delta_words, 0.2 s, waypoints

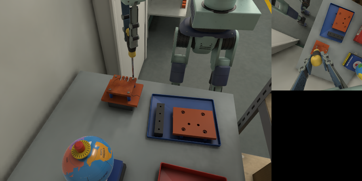R -26 312 500, -1 100 0, 42 0 -91, 31. Base. Camera 589, -2 75 66, 100 3 0

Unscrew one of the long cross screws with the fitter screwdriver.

R right 1 away 1 cw 27 close 9 B500500500
